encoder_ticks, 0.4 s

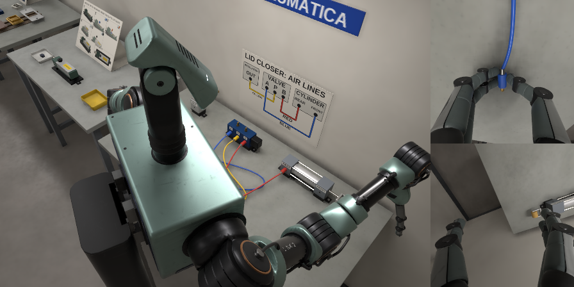R joints 48 -11 67 -8 -115 -85, 621 -144 301, 0 0 -100, 0 100 0, 126, tips 0 -75 146, 12 74 147, -12 74 147. L joints -20 57 54 75 -54 -2, 221 682 17, 0 0 -100, -82 -57 0, 10, tips 0 15 145, 12 -13 147, -12 -13 147. Torso joints 930. Base. Camera -49 -423 1173, 29 62 -73, 90 -43 -1
2589,1920,2814,1953,738,1079,126,0,-75,146,12,74,147,-12,74,147,1816,2691,2663,2897,1433,2024,10,0,15,145,12,-13,147,-12,-13,147,930,0,0,2048

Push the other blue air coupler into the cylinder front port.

2589,1920,2814,1953,737,1079,126,0,-75,146,12,74,147,-12,74,147,1817,2690,2662,2896,1434,2024,0,0,-7,134,12,4,139,-12,3,139,930,0,0,2048
